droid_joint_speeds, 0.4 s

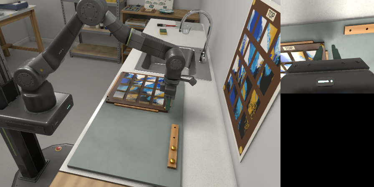R joints -7 52 55 0 72 9, 703 17 77, 0 0 -100, -2 -100 0, 30. Torso joints 487. Base. Camera 675 -714 642, -11 81 -58, 98 17 5

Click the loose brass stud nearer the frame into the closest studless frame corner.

[0.41, 0.14, -0.32, 0.00, 0.18, -0.41, 0.73, 0.000, 0.000, 0.000, 0.000]
